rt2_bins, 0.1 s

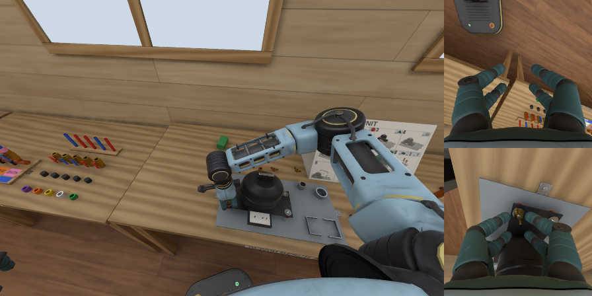R 371 -122 73, -2 -17 -98, 98 -17 1, 22, tips 19 -19 131, 19 19 131, -19 19 131, -19 -20 131. L 268 409 251, 0 0 -100, 0 100 0, 40, tips 18 28 131, 19 -28 131, -19 -28 131, -19 28 131. Base. Camera 130 -21 624, 67 -20 -72, -28 -96 0

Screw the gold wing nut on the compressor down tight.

0 128 128 126 129 130 141 205 128 128 128 128 128 128 128 128 128 128 128 128 128 128 128 128 128 128 163 128 128 128 128 128 128 128 128 128 128 128 128 128 128 128
